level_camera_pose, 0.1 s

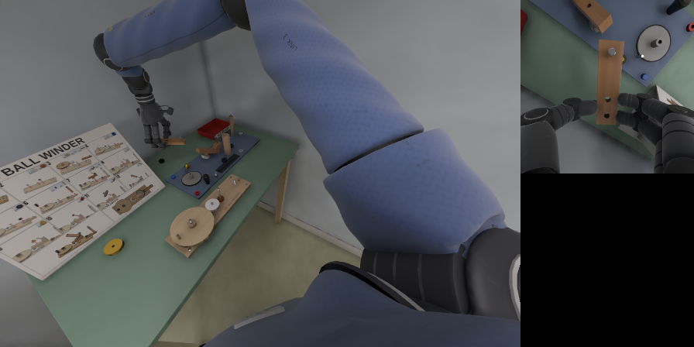R -427 447 647, -1 100 -2, 2 -2 -100, 27, tips 0 -25 158, 15 24 160, -15 24 159. Base. Camera 577, 0 70 71, 100 0 0
R393612412499600498502498400027t500500500i500500500m500500500 B500500500

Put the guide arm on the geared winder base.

R408612405501600497520497402012t500507497i500494497m500493498
